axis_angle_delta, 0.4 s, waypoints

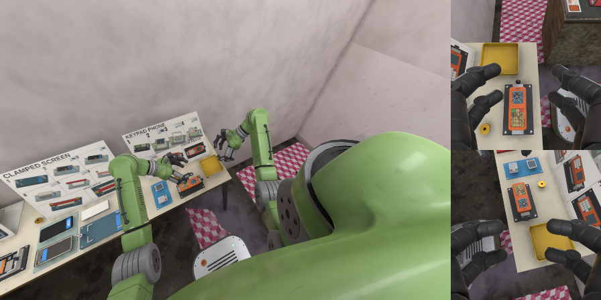R 486 -191 254, 12 68 -73, 98 -18 0, 43, tips 18 -30 131, 18 29 130, -18 29 130, -18 -30 131. L 482 -20 232, 0 -71 -71, -100 0 0, 57, tips 18 37 146, 18 -37 147, -18 -37 147, -18 37 147. Base. Camera 99 -37 862, 52 -26 -81, -45 -89 0

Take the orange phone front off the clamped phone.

right position: 0.0 0.1 0.0; rotation: -0.99 -0.12 -0.09 0.1; gripper: 4.3; thumb: 0.0 0.0 0.0; index: 0.0 0.1 0.0; middle: 0.0 0.1 0.0; ring: 0.0 0.0 0.0
left position: 0.0 0.1 0.0; rotation: -0.98 0.14 -0.10 0.1; gripper: 5.8; thumb: 0.0 0.0 0.0; index: 0.0 -0.1 0.0; middle: 0.0 -0.1 0.0; ring: 0.0 0.1 0.0
base: 0.9 -3.8 2.0
